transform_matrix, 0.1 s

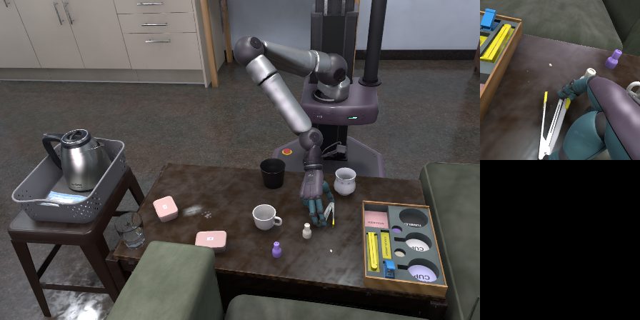R 520 12 20, 13 39 -91, 96 -28 2, 96, tips 15 -9 123, 24 101 125, 7 104 125, -10 40 66, -22 39 60. Base. Camera 1445 7 908, -78 -22 -59, -21 97 -9
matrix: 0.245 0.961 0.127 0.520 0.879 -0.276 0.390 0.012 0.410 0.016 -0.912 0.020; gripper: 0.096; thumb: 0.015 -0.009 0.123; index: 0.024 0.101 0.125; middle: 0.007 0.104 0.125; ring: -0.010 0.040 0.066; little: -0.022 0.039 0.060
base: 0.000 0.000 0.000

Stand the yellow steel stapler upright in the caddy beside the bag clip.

matrix: 0.247 0.961 0.125 0.520 0.878 -0.277 0.390 0.012 0.409 0.014 -0.912 0.015; gripper: 0.078; thumb: 0.015 -0.004 0.124; index: 0.024 0.098 0.125; middle: 0.007 0.102 0.125; ring: -0.010 0.041 0.066; little: -0.021 0.039 0.059
